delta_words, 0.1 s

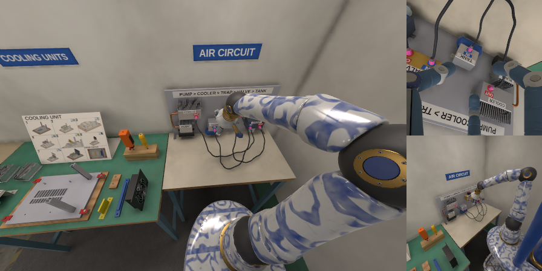R 94 452 509, -6 84 54, -100 -2 -7, 60, tips 0 -38 146, 32 19 147, -33 19 146. Base. Camera 735, 0 72 69, 100 0 0

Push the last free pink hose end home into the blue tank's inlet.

R up 11 near 5 tipnear 3 tipright 2t500500500i500500500m500500500 B500500500
